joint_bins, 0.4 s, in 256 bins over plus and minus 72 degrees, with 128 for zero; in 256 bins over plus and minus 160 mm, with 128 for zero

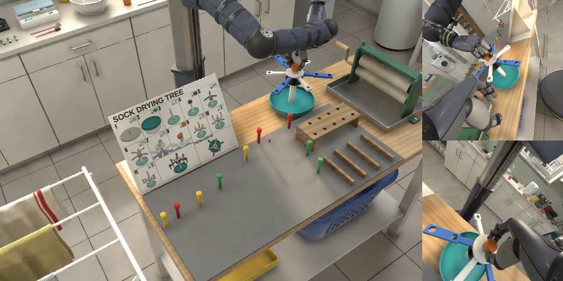R joints 68 26 -90 87 107 -83 -98, 407 -62 1061, 0 -1 -100, -91 42 0, 23, tips 14 28 124, 24 66 125, 6 66 125, -10 40 59, -21 39 54. L joints 21 49 -38 115 74 -66 -38, 405 158 1061, 0 0 -100, -20 98 0, 35, tips 15 -22 124, 23 -72 125, 6 -72 125, -10 -40 66, -21 -39 60. Torso joints 936. Base. Camera 685 -1386 1984, -32 63 -71, 91 41 -5

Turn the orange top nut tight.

121 150 130 154 110 173 197 22 128 128 128 128 128 128 128 128 128 128 128 127 128 128 127 128 128 128 128 128 128 128 93 128 128 128 128 128 128 128 128 128 128 128 128 128 128 128 129 128 128 128
